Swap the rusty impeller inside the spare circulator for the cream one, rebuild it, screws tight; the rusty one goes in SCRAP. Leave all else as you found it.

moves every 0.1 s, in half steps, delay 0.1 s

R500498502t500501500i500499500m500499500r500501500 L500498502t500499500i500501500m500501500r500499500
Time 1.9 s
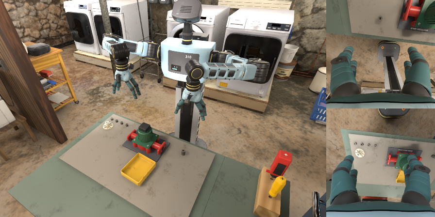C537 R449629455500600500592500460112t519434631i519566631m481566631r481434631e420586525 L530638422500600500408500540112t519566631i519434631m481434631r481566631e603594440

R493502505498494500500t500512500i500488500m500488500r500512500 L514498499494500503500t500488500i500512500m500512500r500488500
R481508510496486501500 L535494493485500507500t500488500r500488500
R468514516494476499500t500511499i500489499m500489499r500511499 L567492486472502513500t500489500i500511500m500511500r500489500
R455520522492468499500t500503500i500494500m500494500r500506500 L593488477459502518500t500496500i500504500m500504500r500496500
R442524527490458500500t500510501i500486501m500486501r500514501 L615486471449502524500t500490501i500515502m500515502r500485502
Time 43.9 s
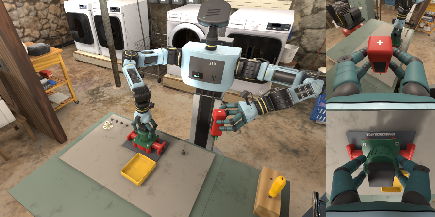C537 R473664418500600500587500451060t519463631i519539631m481539631r481463631e453600492 L552619384410544503503500600035t519524630i519473631m481473631r481524631e663603427

Rt500505499i500491499m500492499r500509499
Rt500518496i500470494m500472494r500529494
Rt500530491i500453483m500454484r500545483
Rt500533489i500449478m500450479r500549478
hold
R500492502
R500486502
R500480502
R501472504500502500500
R501470504
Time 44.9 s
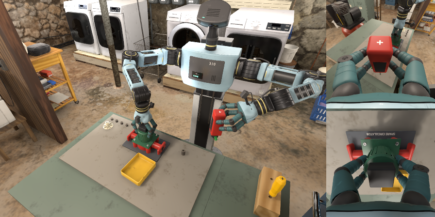C537 R473664418500600500587500451055t519466630i519537631m481537631r481465631e453600492 L552619384410545503503500600035t519524630i519473631m481473631r481524631e664603427

R501474504
R501480504
R501480504
hold
hold
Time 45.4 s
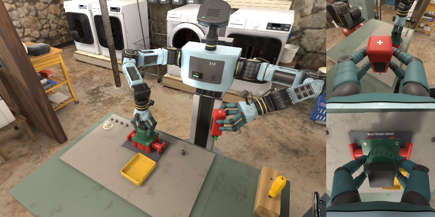C537 R473660418500600500587500450055t519466630i519537631m481537631r481465631e453598492 L552619384410544503503500600035t519524630i519473631m481473631r481524631e664603427

hold
hold
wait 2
R501476504
R501458504
R503438504
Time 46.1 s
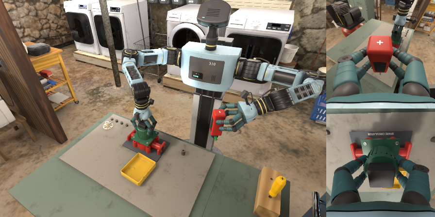C537 R473658418500600500587500450055t519466630i519537631m481537631r481465631e453598492 L552619384410544503503500600035t519524630i519473631m481473631r481524631e664603427

R503428504
R503426504
R501430504
R501444504
R497456505
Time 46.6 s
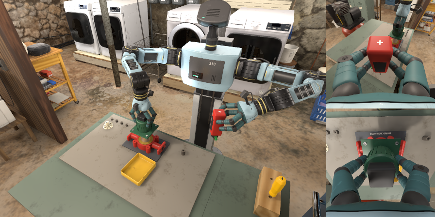C537 R473644418500600500587500450055t519466630i519537631m481537631r481465631e454593493 L552619384410544503503500600035t519524630i519473631m481473631r481524631e664603427

R477472510
R453484519
R420492529
R393496538
R376504545
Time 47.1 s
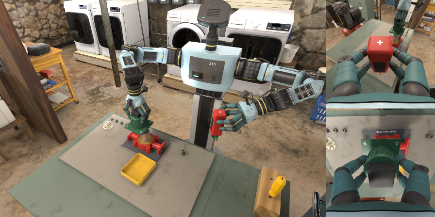C537 R464642420500600500587500450055t519466630i519537631m481537631r481465631e452592496 L552619384410544503503500600035t519524630i519473631m481473631r481524631e664603427

R371514548
R374534546e479522540
R382552542e483524532
R395568538e488526523
R408574533
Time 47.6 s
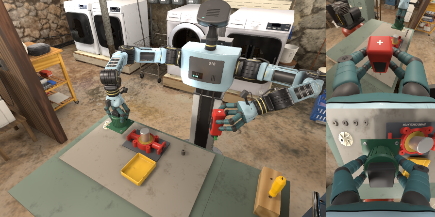C537 R438649429501600500587499450055t519466630i519537631m481537631r481465631e447597505 L551619384411545503503500600035t519524630i519473631m481473631r481524631e664603427

R438580526
R468584516
R491580508
R501568504
R505546503
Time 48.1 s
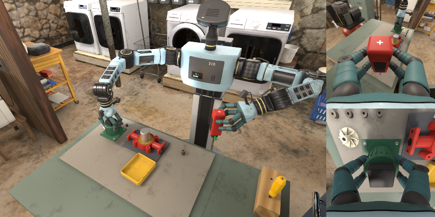C537 R427668433501600500587500450055t519466630i519537631m481537631r481465631e445603507 L551619384411545503503500600035t519524630i519473631m481473631r481524631e664603427

R505528503
R505514503
R505508503
R505506503
R505506503
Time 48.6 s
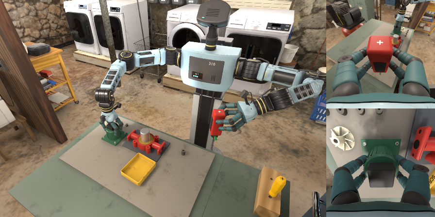C537 R427675433500600500587500450055t519466630i519537631m481537631r481465631e445607507 L551619384411545503503500600035t519524630i519473631m481473631r481524631e664603427

hold
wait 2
R503500504t499517497i501472493m501472494r501527493
Rt500499500i500501500m500499500r500501500
R503498504t500498500i500502500m500502500r500498500
Rt500496500i500504500m500504500r500496500
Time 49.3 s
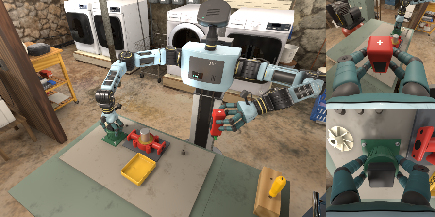C537 R428676433500600500587500450058t519464631i519538631m481538631r481464631e445607507 L552619384410544503503500600035t519524630i519473631m481473631r481524631e664603427

R503494504t500490500i500509500m500510500r500490500
R502488502t500484500i500514500m500515500r500484500
R500470502t500489500i500509500m500509500r500488500
R500448502r500494500
R502430502r500499500
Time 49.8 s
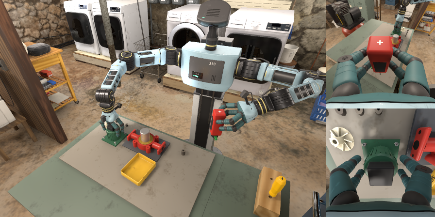C537 R428673433500600500587500450085t519449631i519550631m481551631r481449631e445606507 L552619384410544503503500600035t519524630i519473631m481473631r481524631e663603427

R508420501500498500500t500501500
R531430494500496500500
R562446484500492500500
R595468472500488500500e510480478
R619482464500484500500e515480463
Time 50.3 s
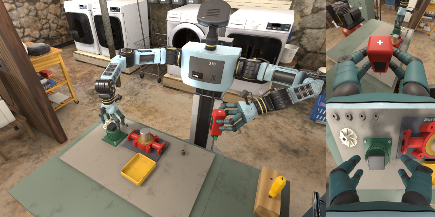C537 R432660431500600499588500452085t519450631i519551631m481551631r481449631e445602508 L552619384410544503503500600035t519524630i519473631m481473631r481524631e663603427

R633490459500482500500
R639492460500482498500
R635494461502482498500
R628496464500484498500
R602504471500488498500
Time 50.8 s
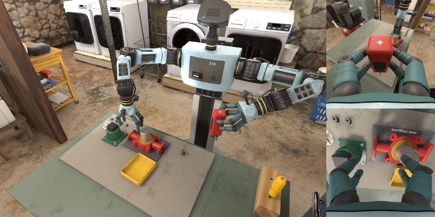C537 R461657422500600500593500464085t519450631i519551631m481551631r481449631e450598497 L552619384410544503503500600035t519524630i519473631m481473631r481524631e663603427

R574514480500490498500
R541514490
hold
hold
hold
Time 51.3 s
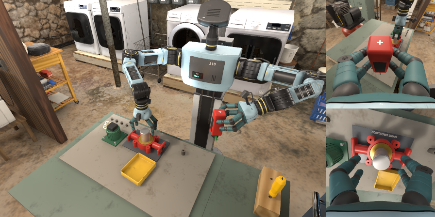C537 R473659418500600500595500469085t519450631i519551631m481551631r481449631e453599492 L552619384410544503503500600035t519524630i519473631m481473631r481524631e663603427

hold
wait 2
R500510502t500513500i500488500m500489500r500511500
R502520502500502502500
R502530502t500513500i500488500m500489500r500511500
R502530502t500512500i500488500m500489500r500511500
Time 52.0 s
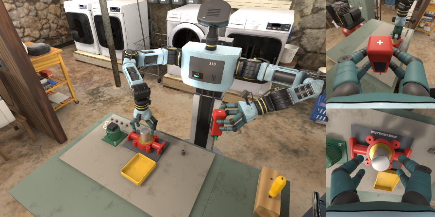C537 R473661418500600500595500469067t519459631i519543631m481544632r481456631e453599492 L552619384410544503503500600035t519524630i519473631m481473631r481524631e663603427

R500524502t500512500i500488500m500489500r500512500
R500514502t500512500i500488500m500488500r500512500 Li499546472m499546472r499456473
R499508504t500512500i500488500m500488500r500512500 Li499546472m499546472r499456473
Rt500512500i500488500m500487500r500513500 Li499546472m499546472r499456473
R501500504t500498500i500488500m500487500r500513500 Li499546472m499546472r499456473
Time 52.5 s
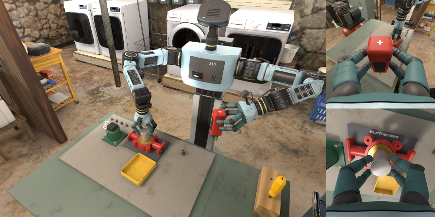C537 R473666418500600500595500468030t519479631i519525631m481527632r481474632e453601491 L552619384410544503503500600035t519524630i519473631m481473631r481524631e663603427

Rt500503498i500495498m500494498r500504498 Li499546472m499546472r499456473
Rt499509496i500488495m500487495r500511495 Li499546472m499546472r499456473
Rt499515495i500484493m500483493r500518493 Li499546472m499546472r499456473
Rt500513496 Li499546472m499546472r499456473
R499494504 Li499546472m499546472r499456473
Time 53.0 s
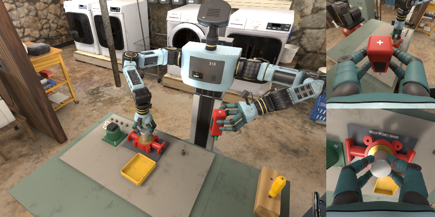C537 R473666418500600500595500468024t519480630i519521631m481523631r481478631e453601491 L552619384410544503503500600035t519524630i519473631m481473631r481524631e663603427

R501478504t500511497 Li499546472m499546472r499456473
R500458502 Li499546472m499546472r499456473
R500438502 Li499546472m499546472r499456473
R498428502 Li499546472m499546472r499456473
R491426498t499513496i500482493m500481493r500518493 Li499546472m499546472r499456473
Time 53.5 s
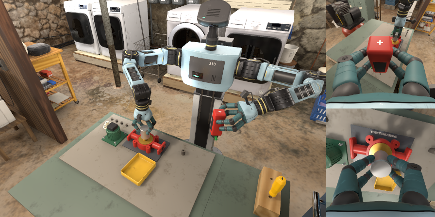C537 R473659418500600500595500468024t520481630i519521631m481523631r481478631e453599492 L552619384410544503503500600035t519524630i519473631m481473631r481524631e663603427

R480432489500502500500t499514495i500479492m500478492r500521492 Li499546472m499546472r499456473
R454454472500508500500t499516494i500477490m500476490r500523490 Li499546472m499546472r499456473
R429482458498512500500r500523491 Li499546472m499546472r499456473
R415520448498514500500 Li499546472m499546472r499456473
R413552449498514502500 Li499546472m499546472r499456473
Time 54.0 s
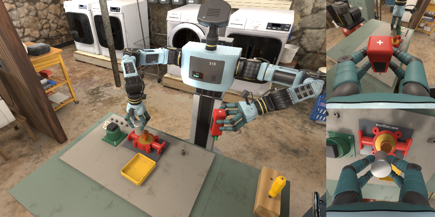C537 R463650411500600500593500463023t519481630i519521631m481523631r481478630e456597488 L552619384410544503503500600035t519524630i519473631m481473631r481524631e663603427

R418574452498512502500 Li499546472m499546472r499456473
R427586458498510502500 Li499546472m499546472r499456473
R448590471498508502500 Li499546472m499546472r499456473
R469590485 Li499546472m499546472r499456473
R485580497 Li499546472m499546472r499456473
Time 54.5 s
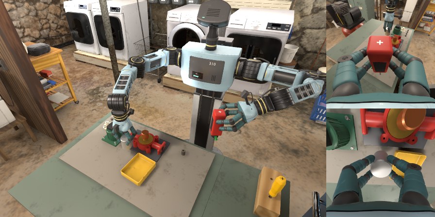C537 R450667403501600501590500457023t519481630i519521631m481523631r481478630e464606478 L552619384410544503503500600035t519524630i519473631m481473631r481524631e664603427

R492568501 Li499546472m499546472r499456473
R496550503 Li499546472m499546472r499456473
R499532504 Li498546472m498546472r498456473
R501518504 Li498546472m498546472r498456473
Li498546472m498546472r498456473
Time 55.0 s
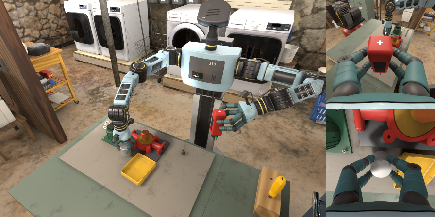C537 R449677402500600501590500456023t519481630i519521631m481523631r481478630e465611477 L552619384410544503503500600035t519524630i519473631m481473631r481524631e664603427

Li498546472m498546472r498456473
Li498546472m498546472r498456473
Li498546472m498546472r498456473
Li498546472m498546472r498456473
R501498504t499508497i500488496m500487496r500512496 Li498546472m498546472r498456473
R501496504t500501500i500501500m500501500r500501500 Li498546472m498546472r498456473
R501482504t500498500i500502500m500502500r500498500 Li498546472m498546472r498456473
R501462506t500496500i500503500m500503500r500496500 Li498546472m498546472r498456473
R508444511t500488500i500509500m500509500r500489500 Li498546472m498546472r498456473
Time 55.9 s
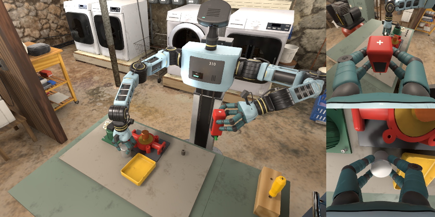C537 R449677402500600500590500456027t520480631i519523631m481525631r481477631e465611477 L552619384410544503503500600035t519524630i519473631m481473631r481524631e664603427

R522436518500498500500t499474500i500523500m500523500r500476500 Li498546472m498546472r498456473
R545438532500494500500t499479500i500519500m500518500r500481500 Li498546472m498546472r498456473
R572446550500488500500t499489500i500512500m500510500r500489500e458458550 Li498546472m498546472r498456473
R591456563500486498500m500502499e459458552 Li498546472m498546472r498456473
R600462569502484498500e466466549 Li498546472m498546472r498456473
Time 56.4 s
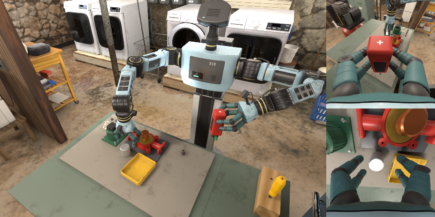C537 R455665406499600500591501459071t519455631i519543631m481544632r481456631e459604483 L552619384410544503503500600035t519524630i519473631m481473631r481524631e664603427

R591474565502486498500 Li498546472m498546472r498456473
R572490550502488498500 Li498546472m498546472r498456473
R547502534 Li498546472m498546472r498456473
Li498546472m498546472r498456473
R510504510 Li498546472m498546472r498456473
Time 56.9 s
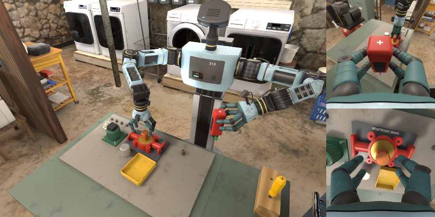C537 R472661417499600499595501468072t518456631i519544631m481544631r481456631e453599492 L552619384410544503503500600035t519524630i519473631m481473631r481524631e663603427

Li498546472m498546472r498456473
Li498546472m498546472r498456473
R501498504 Li498546472m498546472r498456473
Li498546472m498546472r498456473
Li498546472m498546472r498456473
Li498546472m498546472r498456473
Li498546472m498546472r498456473
Li498546472m498546472r498456473
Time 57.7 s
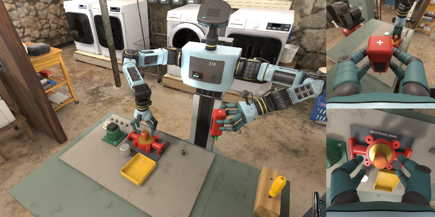C537 R473661418500600500595500468072t518456631i519544631m481544631r481456631e453599492 L552619384410544503503500600035t519524630i519473631m481473631r481524631e663603427

Li498546472m498546472r498456473
R500500502t500506500i500494500m500493500r500506500 Li498546472m498546472r498456473
R500510502t500512500i500488500m500487500r500512500 Li498546472m498546472r498456473
R498520500t500512500m500488500r500512500 Li498546472m498546472r498456473
R498528502502498500500t500512500i500488500m500488500r500512500 Li498546472m498546472r498456473
R498528502t500512500i500488500m500488500r500512500 Li498546472m498546472r498456473
R500522502t500512500i500488500m500488500r500512500 Li498546472m498546472r498456473
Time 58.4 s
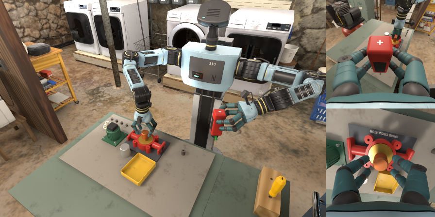C537 R473665417500600501595500469040t518473631i519529631m481528631r481471631e453601491 L552619384410544503503500600035t519524630i519473631m481473631r481524631e663603427

R500514502t500512500i500487500m500488500r500512500 Li498546472m498546472r498456473
Rt500504499i500493498m500494499r500507498 Li498546472m498546472r498456473
Rt500513495i500479492m500480492r500521492 Li498546472m498546472r498456473
Rt500520491i500470485m500471485r500530485 Li498546472m498546472r498456473
Rt500518492i500474487m500474487r500526487 Li498546472m498546472r498456473
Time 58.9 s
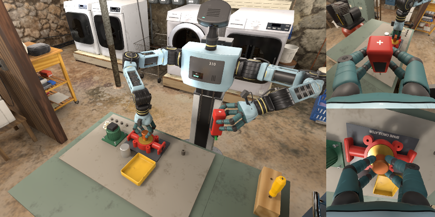C537 R473667417500600501595500469014t519485629i519515630m481514629r481485629e453602491 L552619384410544503503500600035t519524630i519473631m481473631r481524631e663603427

Ri500474486m500475487 Li498546472m498546472r498456473
Ri500475487m500476488r500524488 Li498546472m498546472r498456473
Rt499515493i500476487m500477488r500523488 Li498546472m498546472r498456473
Ri500476488 Li498546472m498546472r498456473
Li498546472m498546472r498456473
R501494504 Li498546472m498546472r498456473
R501476504 Li498546472m498546472r498456473
R503454504 Li498546472m498546472r498456473
R514438499498498500500 Li498546472m498546472r498456473
R533436494498492500500t500516493i500475487m500476487r500525487 Li498546472m498546472r498456473
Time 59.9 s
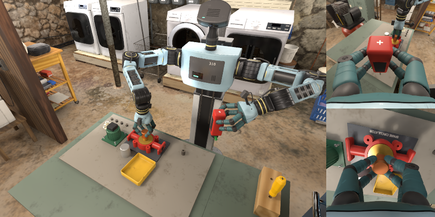C537 R473663417500600501595500469014t519485629i519515630m481514629r481485629e453600491 L552619384410544503503500600035t519524630i519473631m481473631r481524631e664603427

R566452482500484500500t500518491i500471484m500472484r500528484 Li498546472m498546472r498456473
R597474472500476500500t499520490i500468481m500469481r500531481 Li498546472m498546472r498456473
R619494464500472500500t499521489i500467479m500468480r500533480 Li498546472m498546472r498456473
R629508462500468498500 Li498546472m498546472r498456473
R634516463500468498500 Li498546472m498546472r498456473
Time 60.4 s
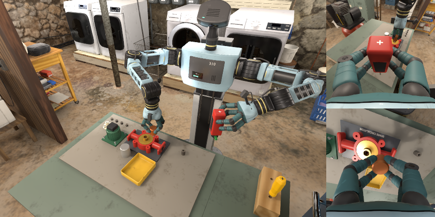C537 R487657413499600500598501480013t519486629i519515629m481514629r481486629e459597484 L552619384410544503503500600035t519524630i519473631m481473631r481524631e663603427

R632520464500468498500 Li498546472m498546472r498456473
R626526467498468500500 Li498546472m498546472r498456473
R616530468498472500500 Li498546472m498546472r498456473
R589538475498478498500 Li498546472m498546472r498456473
R558540485498486498500 Li498546472m498546472r498456473
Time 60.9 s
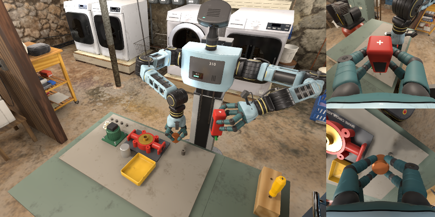C537 R516662404500600501600500504013t519486629i519515629m481514629r481486629e478601468 L552619384410544503503500600035t519524630i519473631m481473631r481524631e663603427

R528530495 Li498546472m498546472r498456473
Li498546472m498546472r498456473
Li498546472m498546472r498456473
Li498546472m498546472r498456473
Li498546472m498546472r498456473
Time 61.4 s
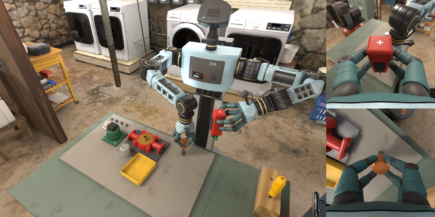C537 R522667402500600500600500509013t519486629i519515629m481514629r481486629e481604467 L552619384410544503503500600035t519524630i519473631m481473631r481524631e663603427

Li498546472m498546472r498456473
Li498546472m498546472r498456473
Li498546472m498546472r498456473
Li498546472m498546472r498456473
Li498546472m498546472r498456473
Li498546472m498546472r498456473
Rt499520490i501467479m501468479r501532479 Li498546472m498546472r498456473
R500500502 Li498546472m498546472r498456473
R502504502 Li498546472m498546472r498456473
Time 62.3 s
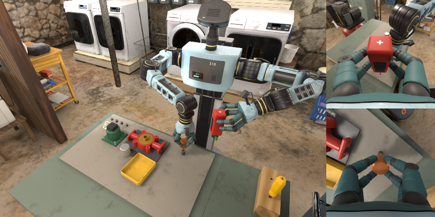C537 R522667402500600500600500509013t519486629i519515629m481514629r481486629e481604467 L552619384410544503503500600035t519524630i519473631m481473631r481524631e663603427

R502508502 Li498546472m498546472r498456473
R500510502 Li498546472m498546472r498456473
R498508502i501467479m501468479r501533479 Li498546472m498546472r498456473
R498508502 Li498546472m498546472r498456473
Li498546472m498546472r498456473
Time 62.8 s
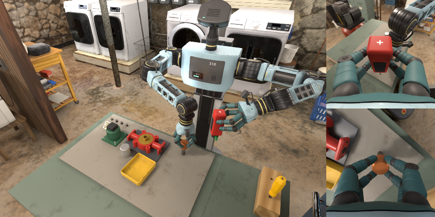C537 R522670402500600500600500509013t519486629i519515629m481514629r481486629e481605466 L552619384410544503503500600035t519524630i519473631m481473631r481524631e663603427

Li498546472m498546472r498456473
R499498504i501467479m501468479r501533479 Li498546472m498546472r498456473
Ri501467479m501468479r501533479 Li498546472m498546472r498456473
Ri501467479m501468479r501533479 Li498546472m498546472r498456473
Ri501467479m501468479r501533479 Li498546472m498546472r498456473
R499498504i501467479m501468479r501533479 Li498546472m498546472r498456473
R499506504i501467479m501468479r501533479 Li498546472m498546472r498456473
R501516504i501467479m501468479r501533479 Li498546472m498546472r498456473
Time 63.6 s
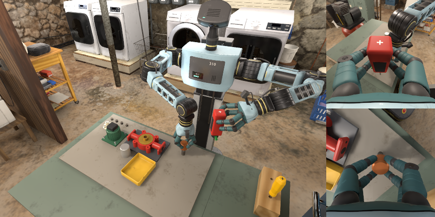C537 R522671401500600500600500509013t519486629i519515629m481514629r481486629e481605466 L552619384410544503503500600035t519524630i519473631m481473631r481524631e663603427

R501522504i501467479m501468479r501533479 Li498546472m498546472r498456473
R499522504i502467479m502468479r501533479 Lt501469486i498546472m498546472r498456473
R499518504i502467479m502468479r502533479 Li498546472m498546472r498456473
R499512504t498520491i502467479m502468479r502533479 Li498546472m498546472r498456473
R501506504i502467479m502468479r502533479 Lt500470486i498547472m498546472r498456473
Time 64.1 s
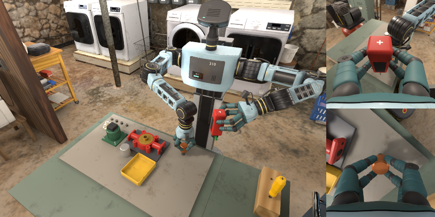C537 R522676401500600500600500509013t519486629i519515629m481514629r481486629e482608466 L552619384410544503503500600035t519524630i519473631m481473631r481524631e663603427

Ri502467479m502468479r502533479 Li498547472m498546472r498456473
Ri502467480m502468480r502532479 Li498547472m498546472r498456473
Rt499520491i502468480m502468480r502532479 Li498547472m498546472r498456473
Ri502468481m502468480r502532480 Li498547472m498546472r498456473
Rt499519491i502468481m502469480r502532480 Li498547472m498546472r498456473
Rt499510496i501483492m501483492r501517492 Li498547472m498546472r498456473
Rt499500500i500500499m500500501r500500499 Li498547472m498546472r498456473
R499486504t500498500i500502500m500502500r500498500 Li498547472m498546472r498456473
R499466504t500496500i500504500m500504500r500497500 Li498547472m498546472r498456473
R489448506498502500500t500489501i500511501m500511500r500490501 Li498547472m498546472r498456473
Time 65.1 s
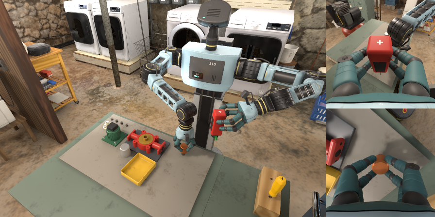C537 R522675402500600500600500509018t519483630i519517630m481517630r481483629e482607466 L552619384410544503503500600035t519524630i519473631m481474631r481524631e663603427

R471442509496506501500t500474501i500526501m500526500r500474501 Li498547472m498546472r498456473
R442454519492514501500t500471501i500530501m500530501r500470501e451468529 Li498547472m498546472r498456473
R413472526488520500500t500480500i500522500m500522500r500478500e427474546 Li498547472m498546472r498456473
R388488533486526501500m500511500r500489500e415482558 Li498547472m498546472r498456473
R374496535484528501500e413486569 Li498547472m498546472r498456473
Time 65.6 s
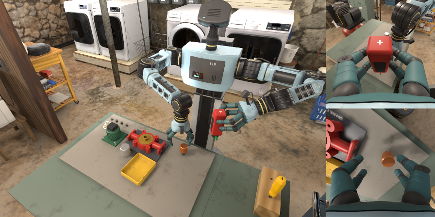C537 R514667403499600496600501503076t519453631i519545631m481545631r481455631e474602471 L552619384410544503503500600035t519524630i519473631m481474631r481524631e663603427

R370496536484530503500m500502500r500498500e416492576 Li498547472m498546472r498456473
R371498538484530503500e423494581 Li498547472m498546472r498456473
R374498535484530503500 Li498547472m498546472r498456473
R378498535484530503500 Li498547472m498546472r498456473
R396502529486526503500 Li498547472m498546472r498456473
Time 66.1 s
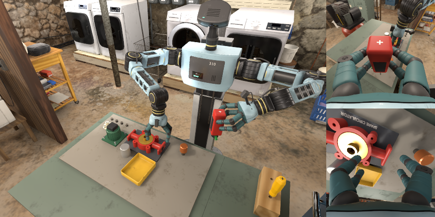C537 R485666410495598483598501479082t519451631i519549631m481549631r481451631e454600490 L552619384410544503503500600035t519524630i519473631m481474631r481524631e664603427

R423512524488520502500 Li498547472m498546472r498456473
R450516517 Li498547472m498546472r498456473
Li498547472m498546472r498456473
R491506504 Li498547472m498546472r498456473
Li498547472m498546472r498456473
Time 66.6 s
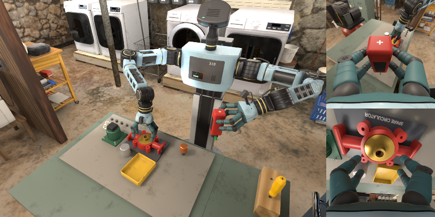C537 R472668414492597477595500469082t519451631i519549631m481549631r481451631e450601497 L552619384410544503503500600035t519524630i519473631m481474631r481524631e663603427

Li498547472m498546472r498456473
Li498547472m498546472r498456473
Li498547472m498546472r498456473
Li498547472m498546472r498456473
Li498547472m498546472r498456473
Li498547472m498546472r498456473
Li498547472m498546472r498456473
Li498547472m498546472r498456473
R501500504t500507500i500493500m500494500r500506500 Li498547472m498546472r498456473
R501508504500502498500t500513500i500487500m500487500r500512500 Li498547472m498546472r498456473
R499516504t500512500r500512500 Li498547472m498546472r498456473
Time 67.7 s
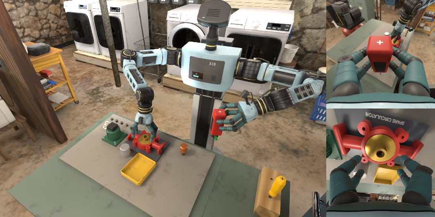C537 R472668414492597477595501469079t519453631i519548631m481548631r481452631e450601497 L552619384410544503503500600035t519524630i519473631m481474631r481524631e663603427

R499522504t500512500i500488500m500488500r500512500 Li498547472m498546472r498456473
R498522502t500512500i500488500m500488500r500512500 Li498547472m498546472r498456473
R500518502498500500500t500512500i500488500m500488500r500512500 Li498547472m498546472r498456473
R501512504t500512500i500488500m500488500r500512500 Li498547472m498546472r498456473
Rt500512500i500488500m500488500r500512500 Li499547472m498546472r499456473
